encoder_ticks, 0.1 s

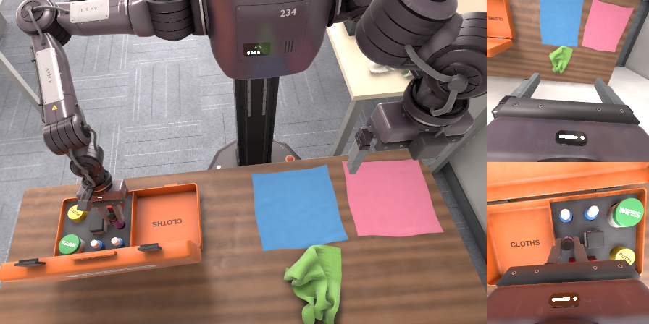R joints 103 99 -123 112 -51 -13 97, 405 -463 86, 34 0 -94, -1 -100 0, 21. L joints 148 -2 -147 63 -85 75 125, 537 117 493, 0 0 -100, 0 100 0, 110. Torso joints 763. Base. Camera 770 -135 939, -50 5 -86, 12 99 -2
3218,3180,649,3317,1464,1903,3157,21,3734,2020,381,2762,1080,2899,3474,110,763,0,0,2048

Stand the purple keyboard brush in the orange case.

3212,3178,643,3316,1475,1902,3157,19,3734,2020,380,2762,1080,2899,3474,110,763,0,0,2048
